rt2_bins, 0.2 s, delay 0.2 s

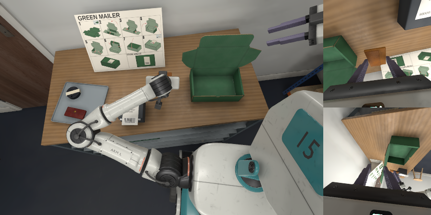R 611 -129 268, 18 76 -62, -98 10 -17, 49. L 453 302 127, 57 4 -82, -6 100 1, 69. Base. Camera 46 234 819, 35 9 -93, 11 -99 -5

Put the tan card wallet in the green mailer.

0 128 128 128 128 128 128 157 137 82 128 128 128 130 144 128 128 128
